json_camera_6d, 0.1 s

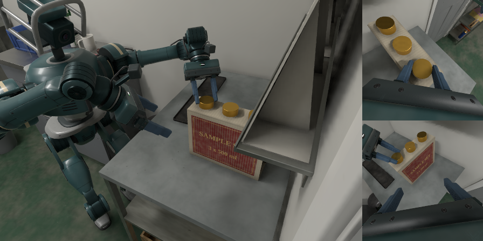R -58 -4 600, 70 36 61, 36 56 -74, 105. L 80 -69 755, 15 99 -9, -99 14 -7, 48. Base. Camera 656, -6 -78 -63
{"right": {"position": [-0.058, -0.004, 0.600], "rotation": [0.610, -0.747, -0.266, 0.362, 0.561, -0.745], "gripper": 0.105}, "left": {"position": [0.080, -0.069, 0.755], "rotation": [0.060, -0.098, -0.993, -0.987, 0.142, -0.073], "gripper": 0.048}, "base": [0.000, 0.000, 0.000]}

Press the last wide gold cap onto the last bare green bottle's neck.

{"right": {"position": [-0.058, -0.004, 0.600], "rotation": [0.610, -0.747, -0.266, 0.362, 0.561, -0.745], "gripper": 0.105}, "left": {"position": [0.080, -0.069, 0.755], "rotation": [0.059, -0.099, -0.993, -0.987, 0.143, -0.073], "gripper": 0.038}, "base": [0.000, 0.000, 0.000]}
